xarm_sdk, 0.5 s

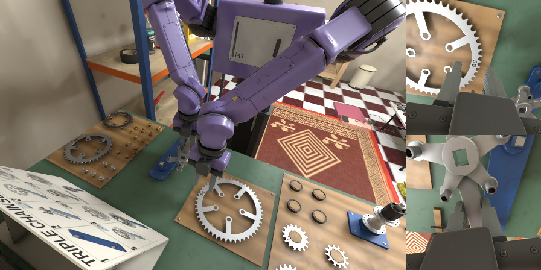R 407 -129 71, 0 0 -100, 28 -96 0, 25. L 540 -1 94, 9 0 -100, 1 -100 0, 36. Base. Camera 840 99 546, -70 -28 -65, -43 90 8
right.set_servo_cartesian([407.2, -128.8, 71.5, -179.9, 0.1, 16.2])
right.set_gripper_position(225)
left.set_servo_cartesian([539.7, -1.5, 93.9, 179.8, -4.9, 0.8])
left.set_gripper_position(324)
base.move(0.0, 0.0, 0.0)

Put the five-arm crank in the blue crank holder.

right.set_servo_cartesian([424.7, -182.6, 58.3, -180.3, 0.2, 0.5])
right.set_gripper_position(0)
left.set_servo_cartesian([524.8, -10.0, 63.1, 180.0, -0.1, 0.8])
